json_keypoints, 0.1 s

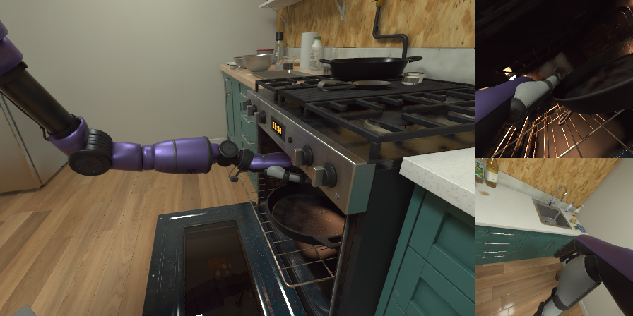R 721 117 843, 0 0 -100, 100 0 0, 168, tips 26 -18 216, 37 182 218, 7 183 219, -22 184 213, -49 181 180. L 505 1079 175, 44 25 -86, -68 -53 -50, 0, tips 113 -167 139, 39 -105 158, 8 -108 166, -22 -100 158, -52 -91 136. Camera 795 250 748, -52 74 -43, 83 55 -5
{"right": {"points": [720.9, 117.6, 962.9, 626.6, 117.2, 843.1, 814.6, 117.4, 842.7], "thumb": [26.2, -18.5, 216.2], "index": [36.9, 182.3, 218.3], "middle": [6.9, 183.1, 219.3], "ring": [-21.9, 183.8, 212.8], "little": [-49.1, 180.7, 180.0]}, "left": {"points": [451.8, 1049.3, 278.5, 498.0, 1073.4, 170.0, 511.7, 1084.1, 180.0], "thumb": [112.5, -167.4, 139.5], "index": [39.2, -105.1, 158.3], "middle": [8.5, -107.6, 166.2], "ring": [-21.6, -99.9, 157.7], "little": [-51.9, -91.3, 135.9]}}

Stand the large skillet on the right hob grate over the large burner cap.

{"right": {"points": [720.4, 117.1, 963.3, 626.4, 117.0, 843.3, 814.4, 117.1, 843.3]}, "left": {"points": [439.5, 1039.9, 276.0, 485.7, 1063.8, 167.4, 499.4, 1074.5, 177.4], "thumb": [112.8, -167.2, 139.6], "index": [39.2, -96.1, 143.3], "middle": [8.5, -97.6, 149.2], "ring": [-21.6, -90.9, 141.7], "little": [-50.9, -85.3, 122.9]}}
